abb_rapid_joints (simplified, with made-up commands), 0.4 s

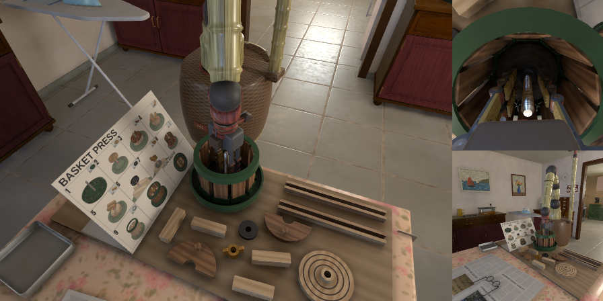R joints -33 9 42 109 1 21 45, 377 228 872, -2 0 -100, -24 -97 1, 41. Torso joints 264. Base. Camera 852 516 1519, -60 -36 -71, -52 86 0
MoveAbsJ [-32.9,8.8,42.1,108.9,1.3,21.1,45.3], v10, fine, tool0;
g_MoveTo 41.3;
Set_torso [263.7];
Set_base [0.0,0.0,0.0];

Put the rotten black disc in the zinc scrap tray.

MoveAbsJ [-33.0,10.2,43.2,108.2,1.5,18.9,45.2], v50, fine, tool0;
Set_base [0.1,-0.1,0.0];
